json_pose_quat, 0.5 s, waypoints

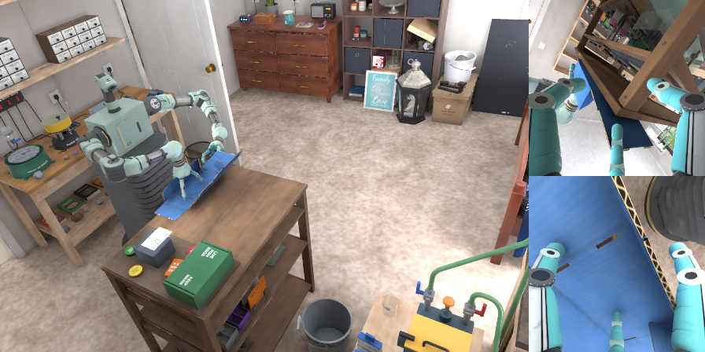R 499 -72 853, 3 0 -100, -52 85 -1, 142, tips 0 -83 146, 72 41 147, -71 41 147. L 418 230 795, 43 -88 -19, 31 34 -89, 93, tips 0 54 147, 47 -27 147, -47 -26 147. Base. Camera 1804 -1106 2053, -49 63 -60, 84 53 -13
{"right": {"position": [0.499, -0.072, 0.853], "rotation": [0.013, -0.272, 0.962, -0.002], "gripper": 0.142, "thumb": [0.000, -0.083, 0.146], "index": [0.072, 0.041, 0.147], "middle": [-0.071, 0.041, 0.147]}, "left": {"position": [0.418, 0.230, 0.795], "rotation": [0.277, -0.002, 0.772, -0.572], "gripper": 0.093, "thumb": [0.000, 0.054, 0.147], "index": [0.047, -0.027, 0.147], "middle": [-0.047, -0.026, 0.147]}, "base": [0.000, 0.000, 0.000]}

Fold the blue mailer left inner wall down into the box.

{"right": {"position": [0.498, -0.072, 0.846], "rotation": [0.000, -0.273, 0.962, 0.001], "gripper": 0.133, "thumb": [0.000, -0.076, 0.149], "index": [0.069, 0.040, 0.148], "middle": [-0.067, 0.041, 0.148]}, "left": {"position": [0.424, 0.223, 0.867], "rotation": [0.203, 0.062, 0.824, -0.525], "index": [0.048, -0.027, 0.147], "middle": [-0.047, -0.028, 0.146]}}
